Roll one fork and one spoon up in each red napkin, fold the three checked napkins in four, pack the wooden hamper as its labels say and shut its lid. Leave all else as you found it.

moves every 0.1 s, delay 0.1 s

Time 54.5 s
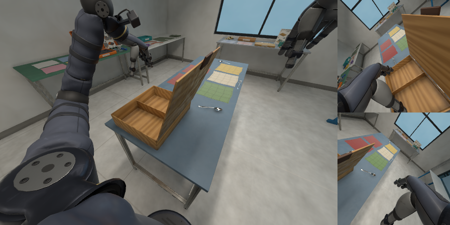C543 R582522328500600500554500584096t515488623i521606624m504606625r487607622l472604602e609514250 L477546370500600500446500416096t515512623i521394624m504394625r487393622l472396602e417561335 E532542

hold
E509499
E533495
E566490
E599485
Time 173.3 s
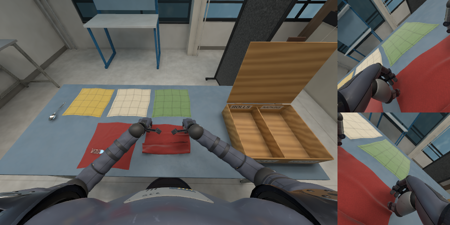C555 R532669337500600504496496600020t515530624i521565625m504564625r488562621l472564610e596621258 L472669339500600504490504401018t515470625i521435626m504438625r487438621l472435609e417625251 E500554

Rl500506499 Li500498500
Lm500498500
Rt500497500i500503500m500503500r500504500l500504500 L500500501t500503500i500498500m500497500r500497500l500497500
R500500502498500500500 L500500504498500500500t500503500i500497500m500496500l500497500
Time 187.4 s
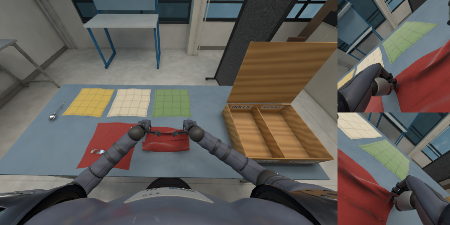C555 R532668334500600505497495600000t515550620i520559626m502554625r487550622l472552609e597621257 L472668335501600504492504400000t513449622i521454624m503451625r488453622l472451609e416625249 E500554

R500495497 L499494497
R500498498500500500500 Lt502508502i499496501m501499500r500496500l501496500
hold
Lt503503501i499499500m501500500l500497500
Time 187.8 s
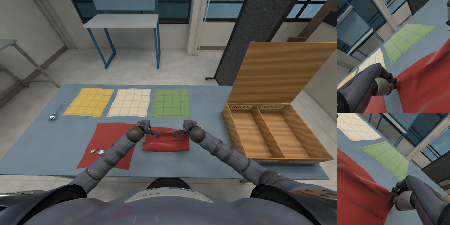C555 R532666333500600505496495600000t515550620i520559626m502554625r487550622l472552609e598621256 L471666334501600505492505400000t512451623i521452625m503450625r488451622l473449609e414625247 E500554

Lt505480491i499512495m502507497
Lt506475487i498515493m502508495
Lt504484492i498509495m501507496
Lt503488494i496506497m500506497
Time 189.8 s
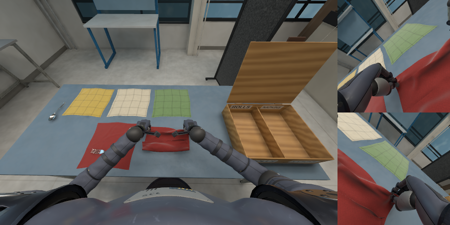C555 R532666333500600505496495600000t515550620i520559626m502554625r487550622l472552609e598621256 L471666334501600505492505400000t513444619i521453624m503449626r488449622l472447609e414625247 E500554

Lt505483490i498513494m502509495
Li499512494
Lt505485492m502508496
Lt505485491i498512494
Lt506483490i499513494m502509495
Li498512494
hold
L501502503t505492495i499507496m502505496r500498500l500497500
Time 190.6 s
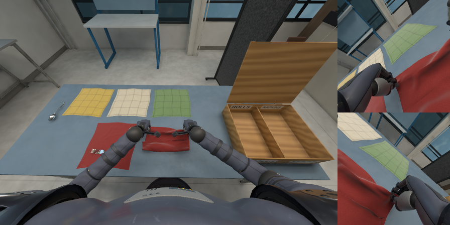C555 R532666333500600505496495600000t515550620i520559626m502554625r487550622l472552609e598621256 L471666334501600505492505400000t513444619i521453624m502449625r488449622l472447609e414625247 E500554

L502504506499499500500t502506502i498499500m501501499r500497500
L502505509497499500500t501525505i499485502m501488501r500489500l500490500
L502506510497499500500t502518505i500490502m501495500r500496500l500496500
L502506511497498501500t502526506i501484502m500490500r500491500l500492500
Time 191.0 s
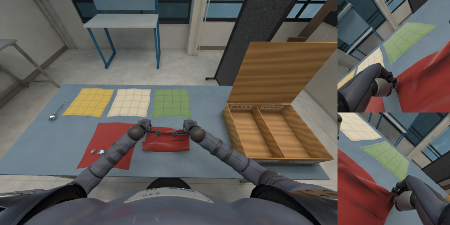C555 R532666333500600505496495600000t515550620i520559626m502554625r487550622l472552609e598621256 L472667336501600503493503400000t513445618i521453623m503447625r488445622l472443609e416625249 E500554

L503506510497498501500t501522507i501487503m500494501r500498500l500497500
L503505509498499500500t501530507i501482503m500489501r500490500l500491500
L502505507t502537508i500476505m500479503r500486500l500486500
R500500500 L501506504499500500500t501543509i502468506m501475503r500481500l500485500
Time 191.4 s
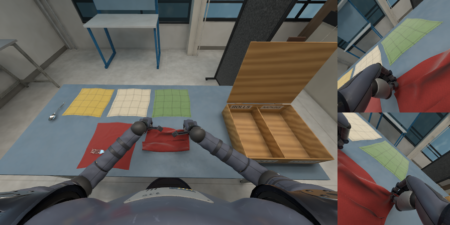C555 R532666333500600505496495600000t515550620i520559626m502554625r487550622l472552609e598621256 L473670340500600499495499400000t513446616i521453620m503444623r487437622l472435609e420626254 E500554

L500508501t502528503i499476502m501483501r500488500l501489500
L499509499r500493500l501493500
L500509499l500495500
L500506500
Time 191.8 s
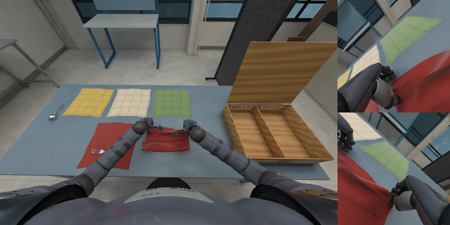C555 R532666333500600505496495600000t515550620i520559626m502554625r487550622l472552609e598621256 L473673341500600498495498400051t515486625i522421625m504420626r487420622l472420609e421626255 E500554

hold
Lm500499500
hold
Lt500498500r500502500l500502500
Lt501494500i500502500m500501500
Lr500506500l500506500
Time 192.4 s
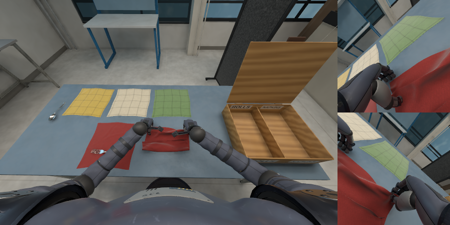C555 R532666333500600505496495600000t515550620i520559626m502554625r487550622l472552609e598621256 L473674341500600499495499400054t515487624i521419625m504419625r487419622l472417609e421626254 E500554

hold
Lt500497500i500503500m500502500r500505500l500504500
hold
Lt500498500i500503500m500502500l500502500
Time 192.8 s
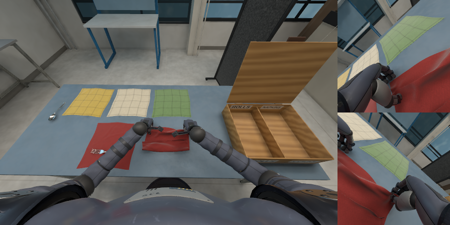C555 R532666333500600505496495600000t515550620i520559626m502554625r487550622l472552609e598621256 L473674341500600499495499400048t515483624i521420625m504420625r487424622l472422609e421626254 E500554

Lt500498500i500503500m500502500r500502500
Lt500498500i500503500l500502500
Lt500498500i500503500m500502500
Lt500498500i500503500r500502500l500502500
Li500504500m500502500
Lt500498500l501502500
Lr500501500
Lt500498500i500503500m500502500r500502500l500502500
L500501499
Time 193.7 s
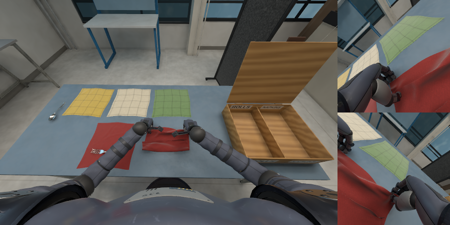C555 R532666333500600505496495600000t515550620i520559626m502554625r487550622l472552609e598621256 L473674341500600499495499400038t516478624i521425625m504425625r488429622l473427609e421626254 E500554

Lt500498500i500503500
Li500503500m500501500r500501500l500502500
Lm500501500r500502500
Lt500498499i500503500m500502500
Ll500501500
Lr500501500
Li500502500
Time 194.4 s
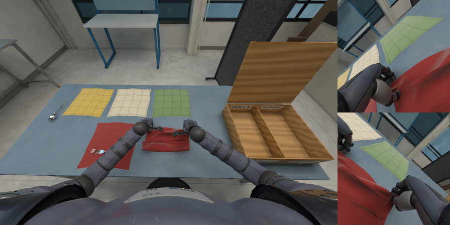C555 R532666333500600505496495600000t515550620i520559626m502554625r487550622l472552609e598621256 L473674341500600499495499400031t516474623i521428625m504428625r488433622l472430609e421626254 E500554

hold
L500501499500500500500l500501500
L500501499501500500500
L500501499502500500500
L499501499502500500500t499499501i500502500
L500501499502500500500
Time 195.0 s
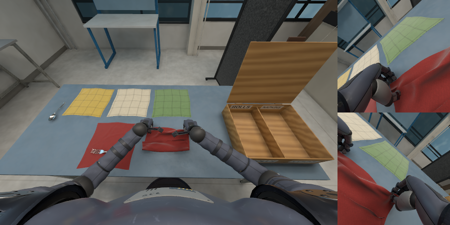C555 R532666333500600505496495600000t515550620i520559626m502554625r487550622l472552609e598621256 L473674341500600501495501400030t516474623i521429625m504428625r488433622l472431609e421626253 E500554

L500501499m500501500r500501500l501501500
L500501499502500500500t500499500i500502500m500502500r500502500l501502500
L499501499t500499500
L499502499502500500500m500502501r500502500
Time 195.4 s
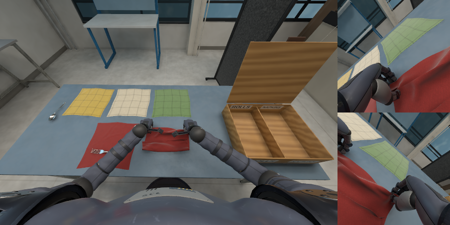C555 R532666333500600505496495600000t515550620i520559626m502554625r487550622l472552609e598621256 L473674340500600503495503400027t515472624i521431625m504430625r488434622l473433609e420627252 E500554

L499502499502500500500t500499500i500501500l500501500
L499502499502500500500t500498500i500501500m500502500r500502500l500502500e497499497
L500502500502500500500i500502500e498499498
L500502500m500502500e499500498
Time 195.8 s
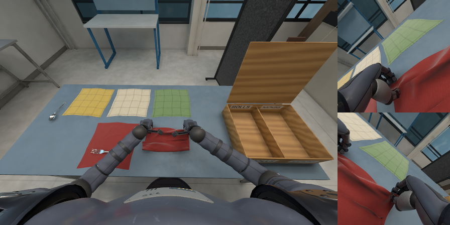C555 R532666333500600505496495600000t515550620i520559626m502554625r487550622l472552609e598621256 L473674340500600506495506400023t516470624i520433625m504432625r488436622l473434609e420627251 E500554

L500502500501500500500t500499500i500502500m500502500r500501500l500501500e500500499
Lt500499500r500502500l500501500
Lt500498500l500502500
Li500501500m500501500
L500502500t500494499i500504499m500502499r500501500
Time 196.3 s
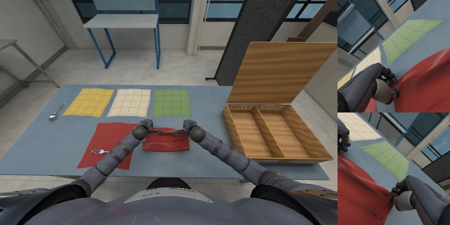C555 R532666333500600505496495600000t515550620i520559626m502554625r487550622l472552609e598621256 L473674340500600507495507400020t515469624i520435625m504434625r488438622l473436609e419627251 E500554

L500502500499500500500t500493498m500503499l500501500
L500502499i500504499r500501500l500501500
L500501499499500500500m500502500r500501500l500501500
Lt500498500
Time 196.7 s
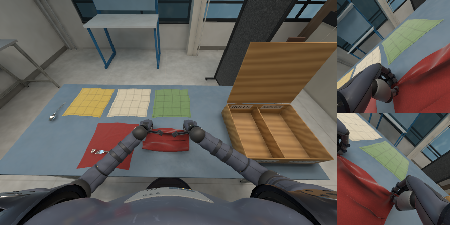C555 R532666333500600505496495600000t515550620i520559626m502554625r487550622l472552609e598621256 L473675340500600506495506400010t516462622i520439624m504437624r488439622l473438609e419627251 E500554

Lr500501500l500501500
Li500501500m500501500r500501500
Lt500498500i500502500m500502500r500502500l500502500
hold
Lt500498500i500502500
Lt500498500i500502500m500502500r500502500l500501500
Ll500502500
